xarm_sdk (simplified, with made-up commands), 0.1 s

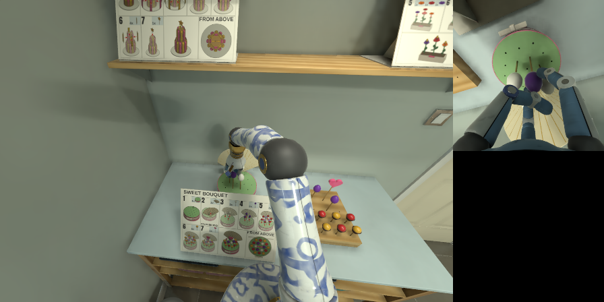R 585 188 1006, 9 3 -100, 73 68 8, 36, tips 0 28 102, 23 12 151, -22 12 151. Base. Camera 25 161 1628, 76 10 -64, 12 -99 0
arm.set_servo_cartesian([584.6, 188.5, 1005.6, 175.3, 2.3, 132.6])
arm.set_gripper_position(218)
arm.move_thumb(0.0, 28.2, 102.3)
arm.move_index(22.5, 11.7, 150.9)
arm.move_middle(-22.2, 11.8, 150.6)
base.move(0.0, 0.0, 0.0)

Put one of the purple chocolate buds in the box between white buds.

arm.set_servo_cartesian([584.7, 188.6, 999.3, 175.3, 2.3, 132.6])
arm.set_gripper_position(130)
arm.move_thumb(0.0, 28.3, 102.3)
arm.move_index(16.3, 10.6, 149.4)
arm.move_middle(-16.8, 10.8, 149.1)
